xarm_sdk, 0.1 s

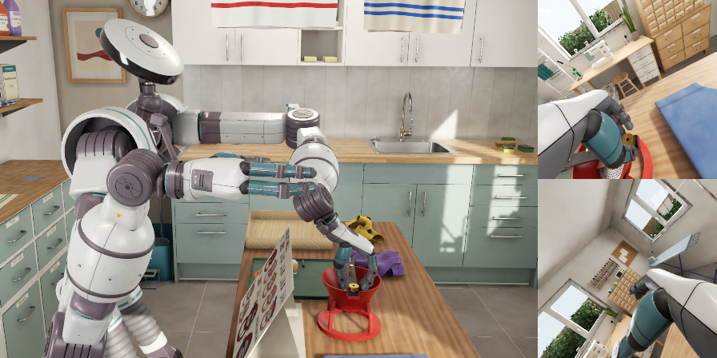R 549 -599 1394, 79 61 -6, 61 -79 3, 119, tips 21 -14 152, 30 130 154, 6 130 155. L 702 -169 983, 0 -2 -100, -96 -27 1, 30, tips 21 -32 153, 33 -83 154, 9 -83 154. Base. Camera 640 -1474 1612, -13 96 -26, 99 13 1
right.set_servo_cartesian([548.5, -598.5, 1394.1, 155.0, -86.2, 62.5])
right.set_gripper_position(850)
right.move_thumb(21.3, -13.6, 151.9)
right.move_index(29.9, 129.6, 153.6)
right.move_middle(5.7, 130.2, 154.5)
left.set_servo_cartesian([701.5, -169.2, 983.4, 179.5, -1.1, -74.5])
left.set_gripper_position(215)
left.move_thumb(21.1, -32.5, 152.9)
left.move_index(33.2, -82.8, 154.1)
left.move_middle(8.8, -83.0, 154.2)
base.move(0.0, 0.0, 0.0)

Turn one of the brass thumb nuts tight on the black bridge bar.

right.set_servo_cartesian([548.7, -598.9, 1393.6, 155.3, -86.3, 62.3])
right.move_thumb(21.2, -13.5, 151.9)
left.set_servo_cartesian([699.9, -169.4, 981.7, 179.9, 0.3, -47.0])
left.move_thumb(21.0, -32.6, 152.9)
left.move_middle(8.8, -82.4, 154.1)
base.move(0.0, -0.1, 0.0)
